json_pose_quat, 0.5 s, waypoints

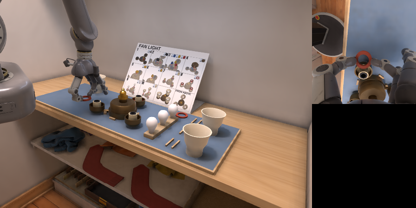R 408 276 68, -2 4 -100, 87 50 0, 37, tips 0 -32 158, 30 110 168, 0 28 160, -30 109 168. Base. Camera 77 -646 440, 57 73 -38, 80 -60 6
{"arm": {"position": [0.408, 0.276, 0.068], "rotation": [0.020, -0.502, -0.864, -0.009], "gripper": 0.037, "thumb": [0.000, -0.032, 0.158], "index": [0.030, 0.110, 0.168], "middle": [0.000, 0.028, 0.160], "ring": [-0.030, 0.109, 0.168]}, "base": [0.000, 0.000, 0.000]}

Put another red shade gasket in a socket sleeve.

{"arm": {"position": [0.442, 0.221, 0.084], "rotation": [0.156, -0.498, -0.851, -0.062], "gripper": 0.022, "thumb": [0.000, -0.031, 0.157], "index": [0.030, 0.109, 0.168], "middle": [0.000, 0.027, 0.159], "ring": [-0.030, 0.110, 0.168]}, "base": [0.000, 0.000, -0.001]}
